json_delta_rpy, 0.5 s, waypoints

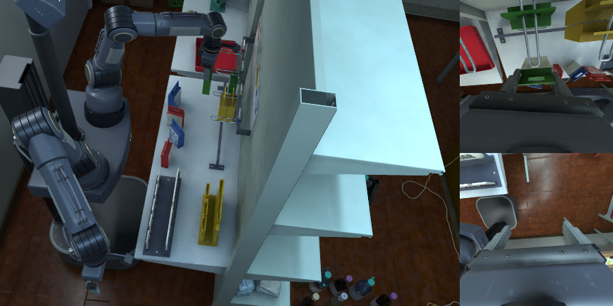R 226 -548 222, 0 0 -100, 0 -100 0, 110. L 459 238 261, 0 1 -100, -18 -98 -1, 65. Base. Camera 459 -895 1436, 7 55 -83, 99 7 13

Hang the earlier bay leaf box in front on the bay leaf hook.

{"right": {"position": {"x": -0.3, "y": 0.2, "z": 0.2}}, "left": {"position": {"x": 10.6, "y": -0.2, "z": 1.3}, "rotation": {"roll": -0.2, "pitch": -0.2, "yaw": 0.0}, "grip": 0.58}, "base": {"forward": 0.0, "left": 0.1, "turn_left": 0.0}}
